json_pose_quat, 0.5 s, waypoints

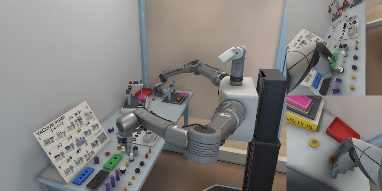R 666 -704 788, -17 3 -98, 97 -17 -17, 22, tips 15 24 122, 17 78 123, 7 47 81, -11 43 72. L 545 377 932, 0 0 -100, -59 81 0, 18, tips 15 -27 134, 17 -75 135, 7 -47 80, -11 -44 71. Base. Camera 145 1240 1583, 31 -88 -36, -95 -31 -5
{"right": {"position": [0.666, -0.704, 0.788], "rotation": [0.066, -0.763, -0.640, 0.057], "gripper": 0.022, "thumb": [0.015, 0.024, 0.122], "index": [0.017, 0.078, 0.123], "middle": [0.007, 0.047, 0.081], "ring": [-0.011, 0.043, 0.072]}, "left": {"position": [0.545, 0.377, 0.932], "rotation": [0.003, -0.309, 0.951, 0.001], "gripper": 0.018, "thumb": [0.015, -0.027, 0.134], "index": [0.017, -0.075, 0.135], "middle": [0.007, -0.047, 0.080], "ring": [-0.011, -0.044, 0.071]}, "base": [0.000, 0.000, 0.000]}

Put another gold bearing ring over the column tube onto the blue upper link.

{"right": {"position": [0.665, -0.704, 0.786], "rotation": [0.068, -0.763, -0.640, 0.059], "gripper": 0.009, "thumb": [0.017, 0.034, 0.122], "index": [0.018, 0.069, 0.124], "middle": [0.007, 0.047, 0.080], "ring": [-0.011, 0.044, 0.071]}, "left": {"position": [0.545, 0.376, 0.932], "rotation": [0.002, -0.309, 0.951, 0.000], "index": [0.017, -0.075, 0.136]}}
